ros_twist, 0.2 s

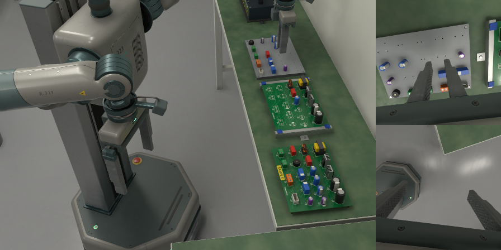R 386 -462 267, 0 0 -100, 0 -100 0, 128. L 542 377 77, 0 0 -100, 45 -90 1, 26. Base. Camera 805 -1031 1039, -32 65 -69, 93 37 -7

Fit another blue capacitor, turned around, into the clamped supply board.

right_twist: {linear: {x: 0.000, y: 0.002, z: 0.001}, angular: {x: 0.00, y: 0.00, z: 0.00}}
right_gripper: {position: 0.128}
left_twist: {linear: {x: -0.091, y: 0.205, z: -0.002}, angular: {x: 0.00, y: 0.00, z: 0.00}}
left_gripper: {position: 0.026}
cmd_vel: {linear: {x: 0.000, y: 0.000}, angular: {z: 0.00}}
